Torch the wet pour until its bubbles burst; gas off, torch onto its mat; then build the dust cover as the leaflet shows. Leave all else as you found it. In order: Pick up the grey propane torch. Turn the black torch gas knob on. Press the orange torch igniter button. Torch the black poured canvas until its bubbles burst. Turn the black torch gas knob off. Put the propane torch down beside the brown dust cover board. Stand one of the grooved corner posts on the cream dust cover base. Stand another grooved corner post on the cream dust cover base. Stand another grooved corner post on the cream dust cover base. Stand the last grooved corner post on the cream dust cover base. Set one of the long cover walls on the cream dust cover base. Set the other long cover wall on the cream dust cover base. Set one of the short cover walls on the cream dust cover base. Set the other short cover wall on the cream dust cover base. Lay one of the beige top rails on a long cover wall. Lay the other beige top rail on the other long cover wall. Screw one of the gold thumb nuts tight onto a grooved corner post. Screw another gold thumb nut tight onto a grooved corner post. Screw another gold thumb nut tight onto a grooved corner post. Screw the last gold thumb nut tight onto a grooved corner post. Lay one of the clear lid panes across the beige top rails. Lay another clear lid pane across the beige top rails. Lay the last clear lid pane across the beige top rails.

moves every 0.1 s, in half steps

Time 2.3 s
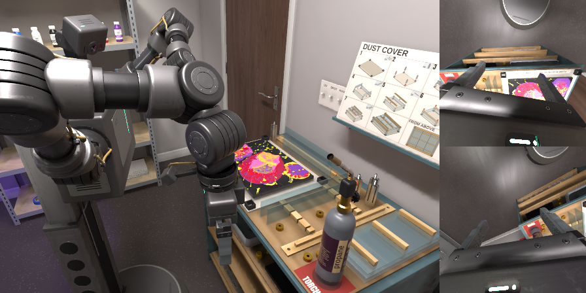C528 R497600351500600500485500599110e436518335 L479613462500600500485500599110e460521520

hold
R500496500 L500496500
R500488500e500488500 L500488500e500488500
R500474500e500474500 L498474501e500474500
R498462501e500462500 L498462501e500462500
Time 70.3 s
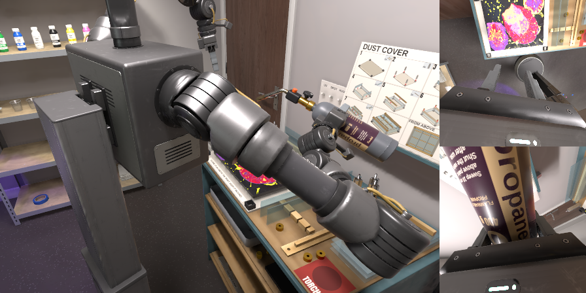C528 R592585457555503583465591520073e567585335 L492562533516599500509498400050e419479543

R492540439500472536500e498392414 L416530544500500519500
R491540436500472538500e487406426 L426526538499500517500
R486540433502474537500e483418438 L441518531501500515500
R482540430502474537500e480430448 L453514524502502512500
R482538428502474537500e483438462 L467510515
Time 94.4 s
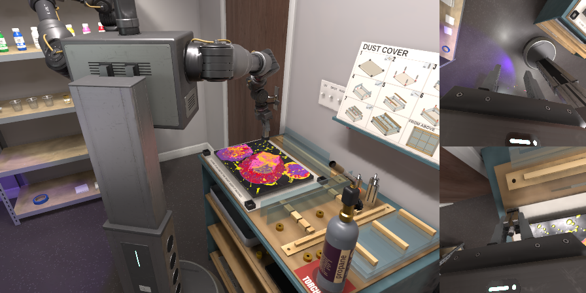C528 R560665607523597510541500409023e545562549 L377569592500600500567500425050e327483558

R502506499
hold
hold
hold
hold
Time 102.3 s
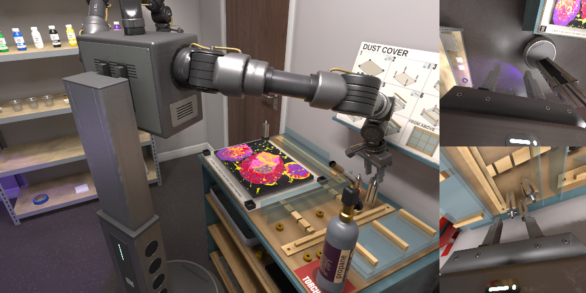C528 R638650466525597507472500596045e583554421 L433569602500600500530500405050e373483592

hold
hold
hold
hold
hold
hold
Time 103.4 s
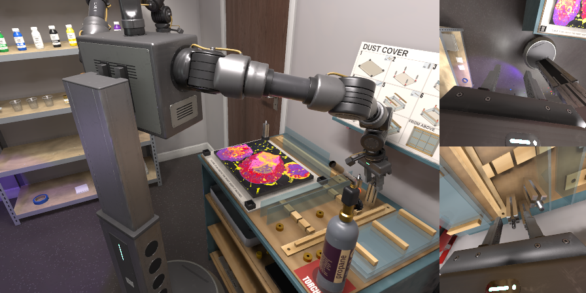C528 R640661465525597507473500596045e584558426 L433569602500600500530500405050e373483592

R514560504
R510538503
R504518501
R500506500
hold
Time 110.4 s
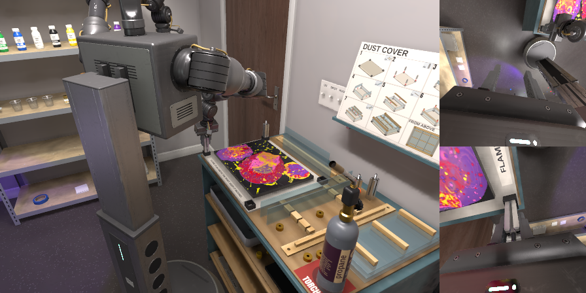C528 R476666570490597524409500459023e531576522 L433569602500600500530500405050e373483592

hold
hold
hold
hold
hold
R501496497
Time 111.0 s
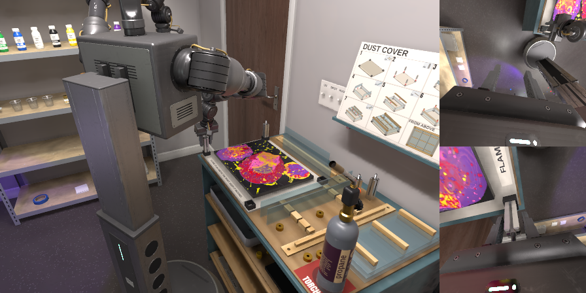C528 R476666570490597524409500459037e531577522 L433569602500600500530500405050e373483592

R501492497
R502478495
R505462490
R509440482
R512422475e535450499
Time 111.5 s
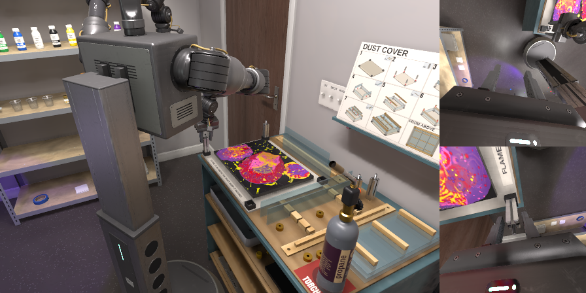C528 R477658568490597524409500459037e534572522 L433569602500600500530500405050e373483592

R522414465500502500500e544444493
R536418456500506500508e554446484
R558436446501512502500e566442471
R579460441501520502500e578446456
R599482437503528501500e585464439
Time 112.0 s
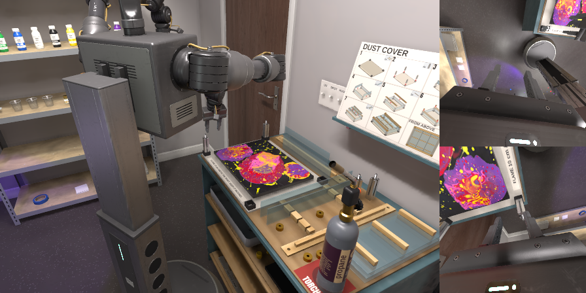C528 R489640556491596526405500468045e550558516 L433569602500600500530500405050e373483592

R610498437504532501500
R614504438505534502500
R616506437504534501500
R616506437504534501500
R614506438506536500500e567496386
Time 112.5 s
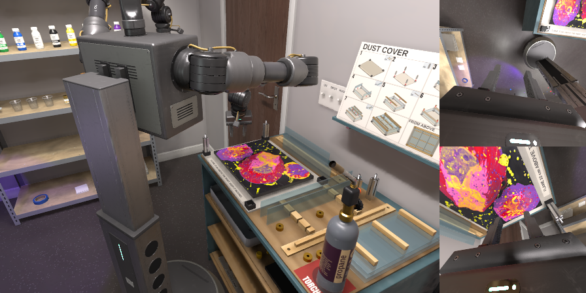C528 R519640540499595532400500498045e572557491 L433569602500600500530500405050e373483592

R614506438506536498500e557504381
R617504439506534498500
R618506437504534499500
R618506437506534498500
R616504437506534498500
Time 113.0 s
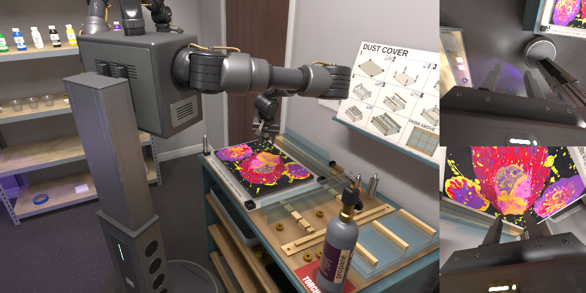C528 R550642524511593535404500529045e584558457 L433569602500600500530500405050e373483592

R616504437506534498500
R616504437505536496500e506486392
R614504438505536496500e497486406
R614504438505534496500e493488412
R615506435505534496500e490488421
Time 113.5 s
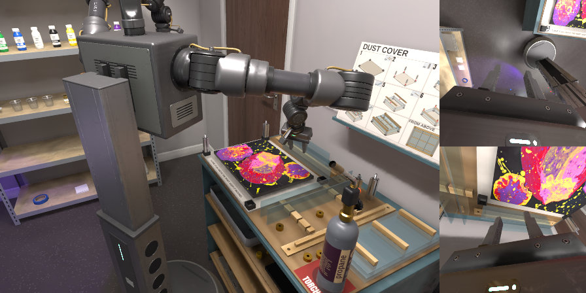C528 R581643507524591534418500558045e585555430 L433569602500600500530500405050e373483592

R619506434505534496500e488488432
R615504435504534494500e489490443
R615504435504534494500e489492455
R615506435502534495500e492494465
R615506435502534495500e494494477
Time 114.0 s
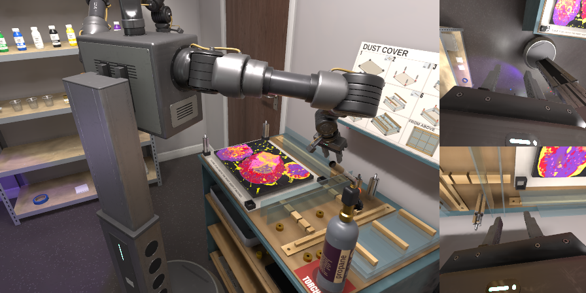C528 R612644490537589527440500580045e582553416 L433569602500600500530500405050e373483592

R610508437502532495500
R602514440502528495500
R587522445502520495500
R564526457501512497500
R543524471
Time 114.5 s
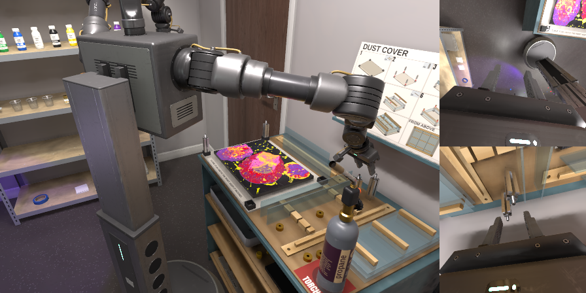C528 R637649475545587520459500591045e581554414 L433569602500600500530500405050e373483592

R523514486
R508506493
R501502497
hold
hold
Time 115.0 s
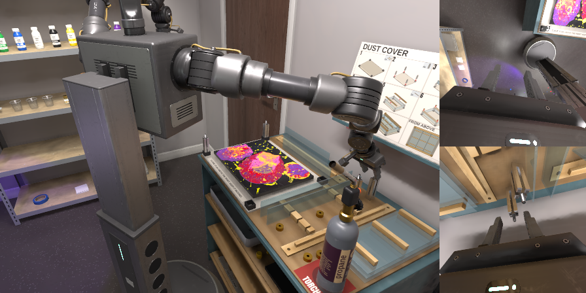C528 R640651473546587520459500591045e581555414 L433569602500600500530500405050e373483592

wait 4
R499498503
hold
hold
hold
R504508501
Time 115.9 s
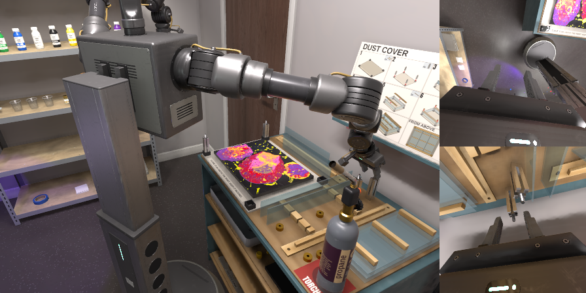C528 R640651473546587520459500591045e581555415 L433569602500600500530500405050e373483592

R510522505
R520542510
R530558515
R532562514
R529554511
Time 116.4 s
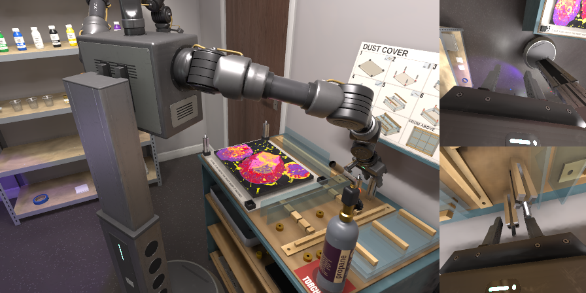C528 R646664476545587520459500591045e582563424 L433569602500600500530500405050e373483592

R520536508
R510516503
R501504502
R500500500
R500500500500498500469
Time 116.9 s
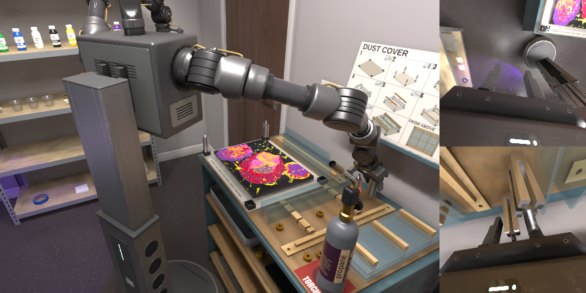C528 R648667477545587520459500591045e582567429 L433569602500600500530500405050e373483592

hold
R500500500500500500500
hold
hold
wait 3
R500498500
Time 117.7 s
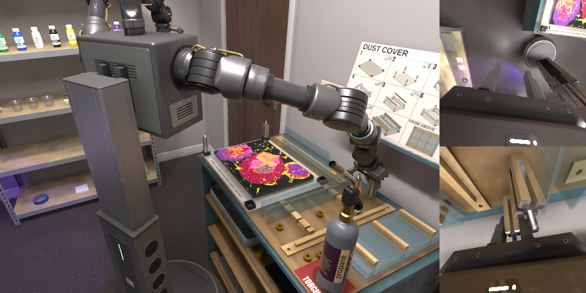C528 R648668477545587520459500591023e582567429 L433569602500600500530500405050e373483592

R499494498e501488497
R498484494500494500500
R494472489500488500500
R483454476500474500500
R469438464500458500500
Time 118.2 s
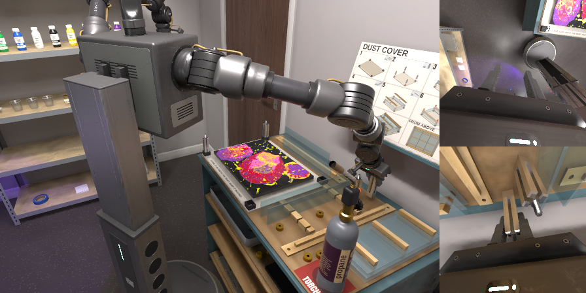C528 R646660473542587526447501585023e582562423 L433569602500600500530500405050e373483592

R450424452500444500500
R434422449500436500500
R419426454502430499500
R408438466503428501500
R397458482501430502500
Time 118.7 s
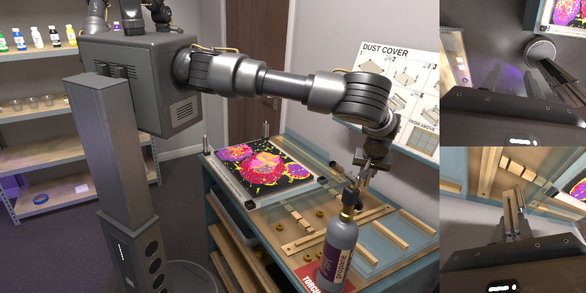C528 R627643462521587546409500540023e575548397 L433569601500600500530500405050e373483592

R387476498501430502500
R380492507500428500500
R374500509500428500500
R370502510501428502500
R373500512499430503500
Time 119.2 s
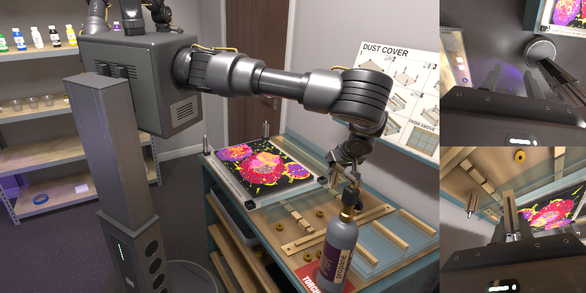C528 R595641464489587549402500478023e570544389 L433569602500600500530500405050e373483592

R372500510498428501500
R374502509500430500500
R374502507501430502500
R373502505501428502500
R375502505501428502500
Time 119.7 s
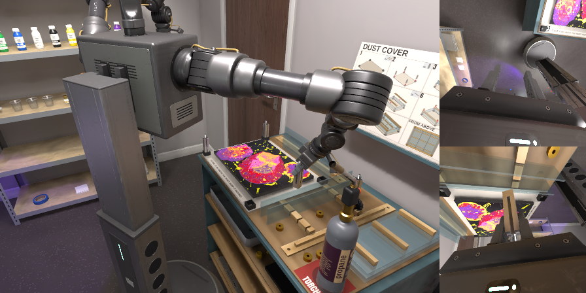C528 R562642466462587533435500424023e572546392 L433569602500600500530500405050e373483592

R377502504498428501500
R380504503498430501500e534520562
R387506503500430500500
R400518498500430500500
R411532494499430503500
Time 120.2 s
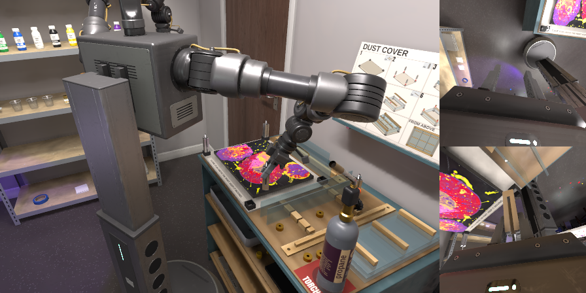C528 R533645466450587503493500400023e580552409 L433569602500600500530500405050e373483592

R429546490499434503500
R447554488500438500500
R465550489500450500500
R476538491500464500500
R485522494500478500500
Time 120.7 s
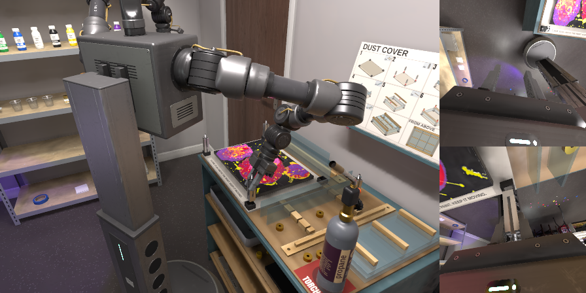C528 R522657463454586480538500408023e583565433 L433569602500600500530500405050e373483592

R492510496502490499500
hold
R500500500500500500500
hold
hold
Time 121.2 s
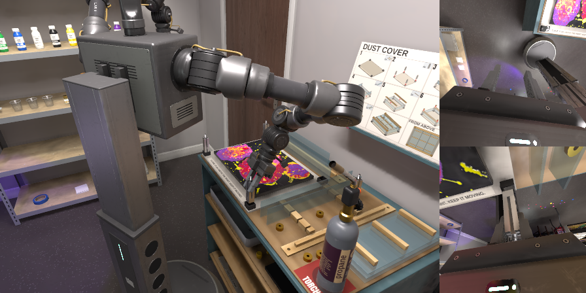C528 R521658463454587479541500409023e583566435 L433569602500600500530500405050e373483592

R500498500
hold
hold
hold
R500502500
R502506499
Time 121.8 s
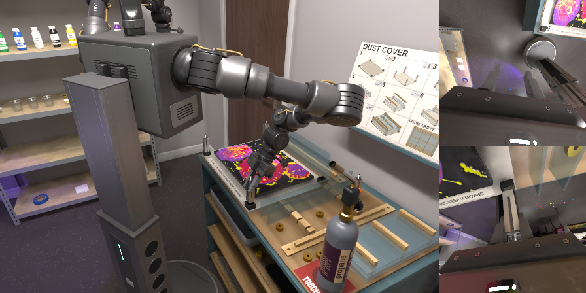C528 R521658463454587479541500409023e583566435 L433569602500600500530500405050e373483592

R501508497
R499510498
R498512501
R498512501
R500510500
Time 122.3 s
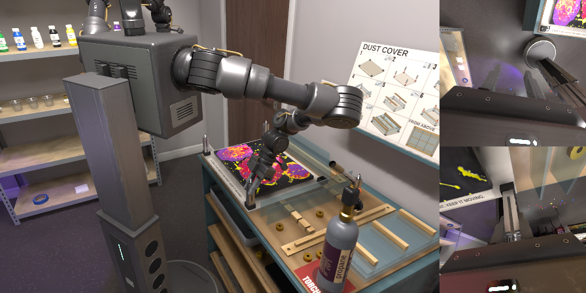C528 R521661463454587479541500409023e583568435 L433569602500600500530500405050e373483592

R500510500
R500512500
R500512500
R500510500
R500510500
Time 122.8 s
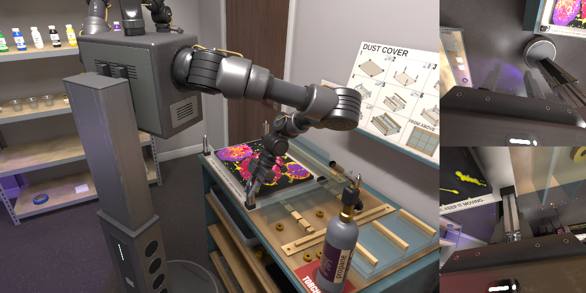C528 R521664463454587479541500409023e582569436 L433569602500600500530500405050e373483592

R499508498500500500514
R500504500
hold
R500500500
hold
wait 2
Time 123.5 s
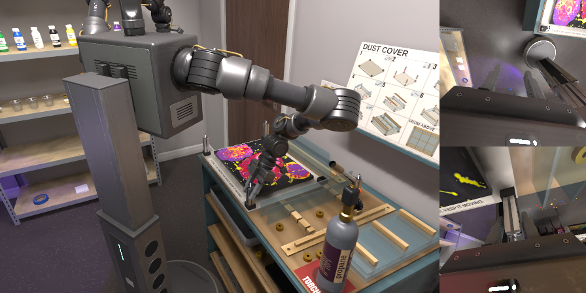C528 R521665463454586479541500409037e582570436 L433569602500600500530500405050e373483592

hold
R500496500
R503492501
R510478505
R520462510e508468499
R532442512501500497500
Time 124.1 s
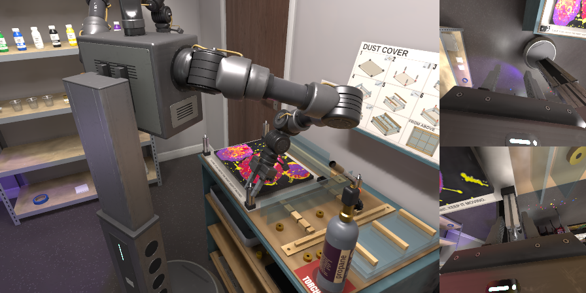C528 R524660464454587480541500409037e583567436 L433569602500600500530500405050e373483592

R541430516502502495508
R558430516504504488500
R579442513506508481500
R606462513509512471500
R625484514513514464500
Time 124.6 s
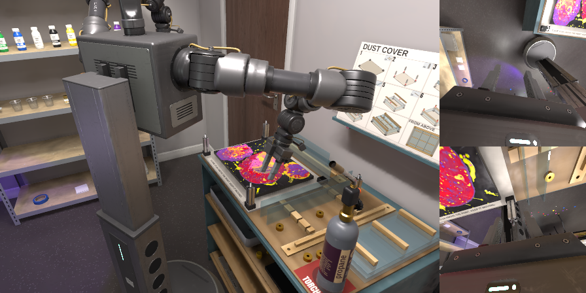C528 R542645468466593487535500406045e585553426 L433569602500600500530500405050e373483592

R638496514513516458500
R644502514514518453500
R649504515513520451500
R647504515511520452500e497492484
R647502515509518453500e499496496
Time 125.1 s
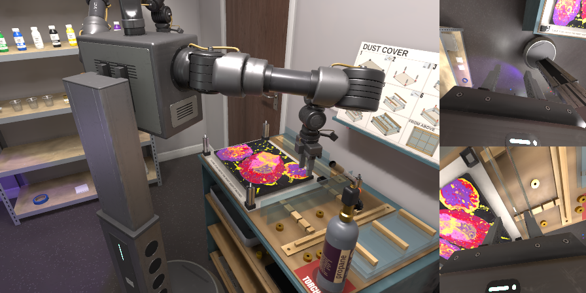C528 R579645472505600501519500402045e583549417 L433569602500600500530500405050e373483592

R649500515507518451500e503496508
R646500512505518452500e503506514
R637500510503516454500e504510518
R613502508504514461500e504510518
R583500508502510470500
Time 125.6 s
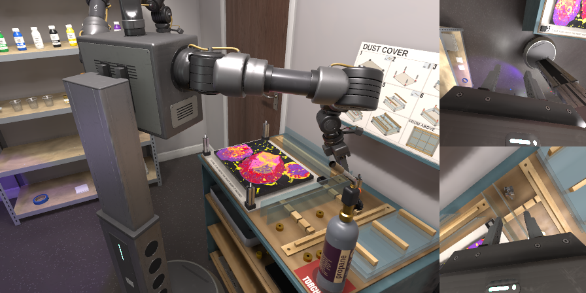C528 R615645475543590502504500400045e584550421 L433569602500600500530500405050e373483592

R548500505501506483500
R524502502499502492500
hold
hold
hold
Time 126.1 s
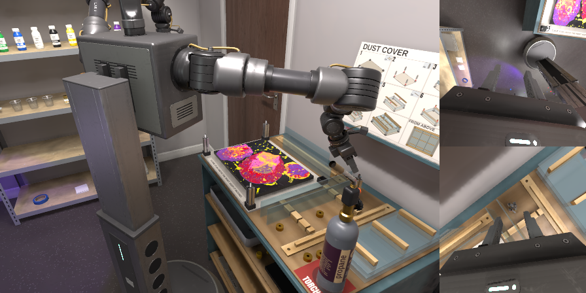C528 R622645476550587500502500400045e584551423 L433569602500600500530500405050e373483592

hold
hold
R504508501
R511520501
R523540499
R534556499
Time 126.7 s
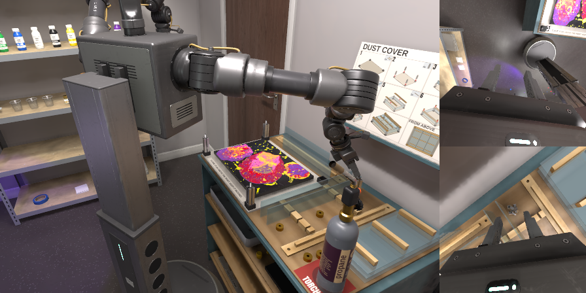C528 R625651476550587500501499400045e584553424 L433569602500600500530500405050e373483592

R535562499
R530554500
R519534500
R509516501
R504504499
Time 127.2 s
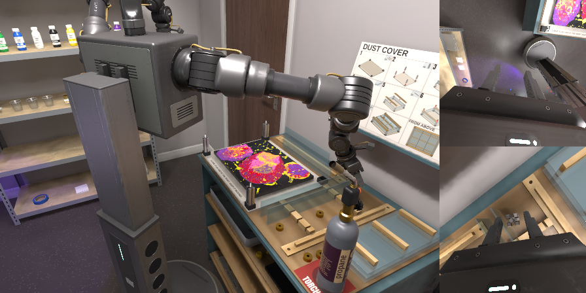C528 R631661476550587500502499400045e584559429 L433569602500600500530500405050e373483592

hold
R500500500
R500500500502502499469
hold
R500500500500500500500
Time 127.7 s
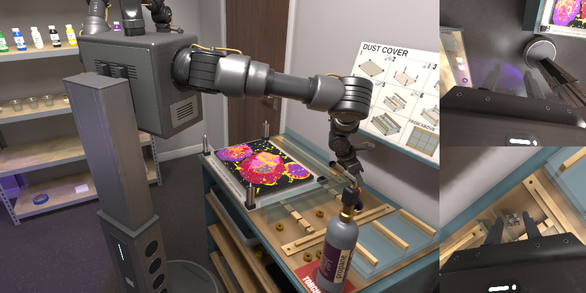C528 R631661476550587501501500400034e584559429 L433569602500600500530500405050e373483592

hold
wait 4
R500498500
R500494500
R499480498
R496462495
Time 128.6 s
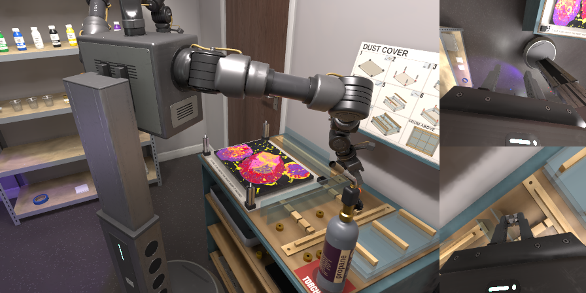C528 R631660476550587500501500400023e584559428 L433569602500600500530500405050e373483592

R495436491
R491414492500498500500
R482406502500494500500
R470414519500488500500e499462477
R457440546500480500500e503474501
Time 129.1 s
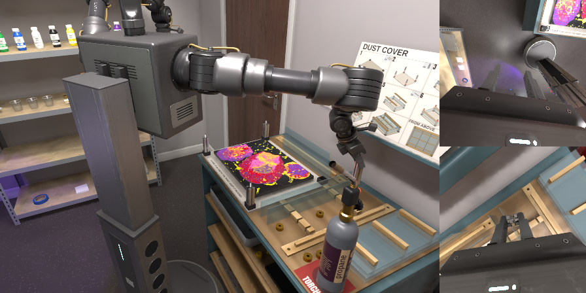C528 R627639476550587503506500400023e584549420 L433569601500600500530500405050e373483592

R444472570498472501500e506490525
R435504583498468501500e508508542
R438526585500468500500e508514548
R446546571500472500500
R456558557502476499500
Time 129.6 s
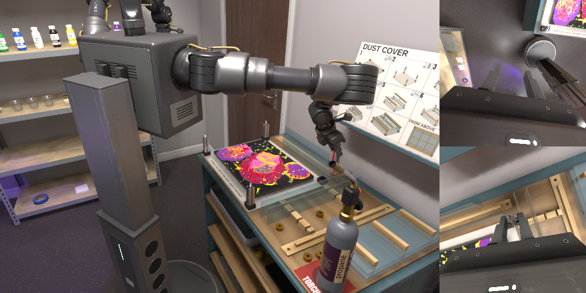C528 R612641495547587515532499405023e585551430 L433569602500600500530500405050e373483592

R470556536502482499500
R481544524500488500500
R489526512500494500500
R494512506
hold
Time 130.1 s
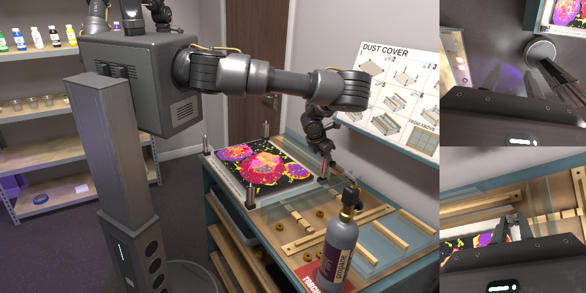C528 R607651501546587520541499409023e585556435 L433569602500600500530500405050e373483592

hold
hold
hold
hold
R500502500
R499506498
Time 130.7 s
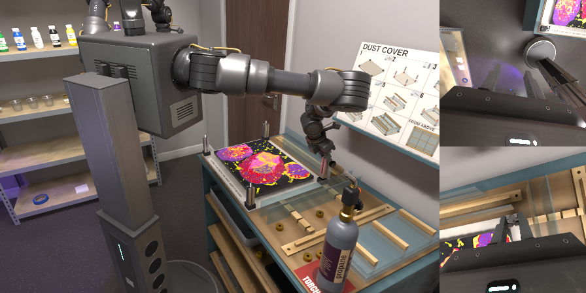C528 R607652501546587520541500409023e585557435 L433569602500600500530500405050e373483592

R499508498
R500510500
R500512500
R500512500
R500510500
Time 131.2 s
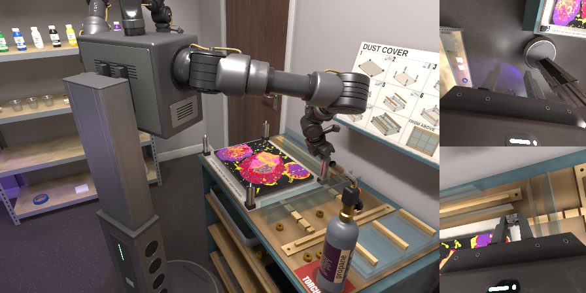C528 R607655501546587520541500409023e585558435 L433569602500600500530500405050e373483592

R499510498
R499510498
R499512498
R500512500
R500510500
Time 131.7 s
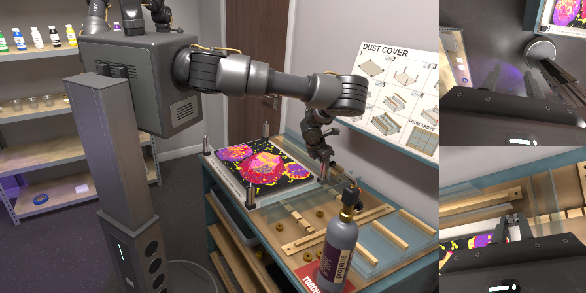C528 R607658501546587520541500409023e585560436 L433569602500600500530500405050e373483592

R500508500500500500514
hold
hold
hold
hold
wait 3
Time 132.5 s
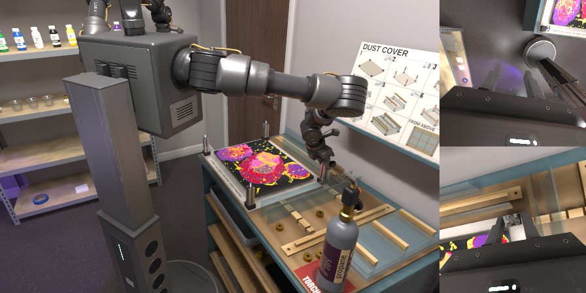C528 R607659501546587520541500409037e585560436 L433569602500600500530500405050e373483592

R497498499
R495492498
R489478493
R479464488
R467452477499500503500
